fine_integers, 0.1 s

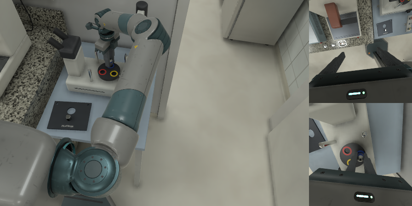R 719 -84 121, 0 0 -100, 94 -35 0, 24. L 378 362 511, 0 0 -100, 0 -100 0, 128. Base. Camera -90 -351 1032, 56 1 -83, 14 -99 8
71896,-8450,12103,-25830,-17871,7,2385,37775,36215,51052,31396,23,-25,12800,0,0,0

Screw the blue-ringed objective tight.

71890,-8539,12103,-25898,-17760,44,3385,37759,36213,51056,31412,21,-15,12800,-2,-7,-5
